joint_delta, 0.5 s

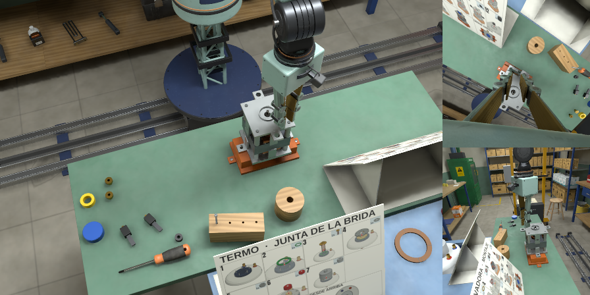R joints 2 42 92 0 45 156, 866 -24 257, 0 0 -100, 39 -92 0, 23. Torso joints 235. Base. Camera 1534 -377 1286, -52 14 -85, 30 95 -3

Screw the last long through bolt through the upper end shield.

R529523454501523251500 B500500500
